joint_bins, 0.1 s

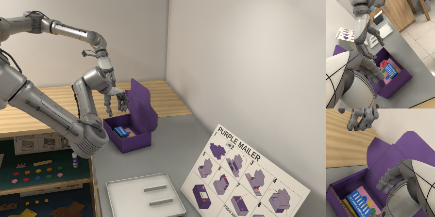R joints 41 17 -61 109 13 -84 53, 573 68 162, 6 -1 -100, 90 43 5, 53, tips 13 16 134, 25 85 136, 7 85 136, -11 86 132. L joints 58 71 -65 102 117 -54 -65, 602 281 207, 9 -5 -99, 5 100 -4, 59, tips 12 -13 134, 25 -88 135, 7 -88 135, -11 -90 132. Torso joints 834. Base. Camera 130 -1231 817, 43 80 -43, 89 -46 3

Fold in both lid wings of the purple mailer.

128 135 129 134 136 136 117 129 128 128 128 128 128 128 128 128 128 128 128 128 130 125 129 124 130 122 123 145 128 128 128 128 128 128 128 128 128 128 128 128 128 128 128 128
